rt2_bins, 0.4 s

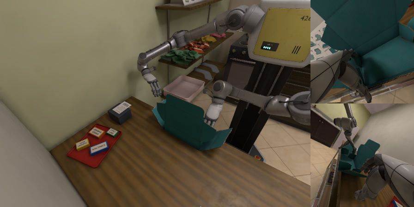R 445 -550 1002, 17 37 -91, 37 83 41, 67, tips 12 9 134, 25 93 135, 6 93 136, -11 93 131. L 435 -165 924, -5 -1 -100, -98 -17 5, 104, tips 10 4 134, 25 -142 112, 8 -144 112, -11 -143 108. Base. Camera 1059 24 1599, -56 -54 -63, -65 75 -7

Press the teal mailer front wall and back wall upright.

0 128 128 128 128 128 128 90 128 128 128 128 128 128 128 128 128 128 128 128 128 128 128 128 128 128 0 128 125 129 128 128 128 128 128 128 128 128 128 128 128 128
